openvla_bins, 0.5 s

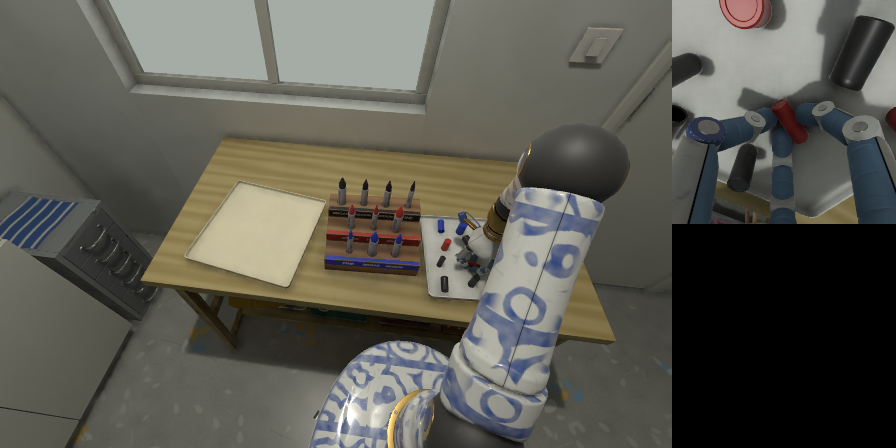R 375 112 840, -1 61 79, 100 -2 2, 16, tips 0 -16 146, 18 9 147, -11 4 147. Base. Camera 751, 0 -61 -79

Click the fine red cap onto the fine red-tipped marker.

128 118 115 128 128 128 2 128 128 128 128 128 128 128 128 128 128 128 128
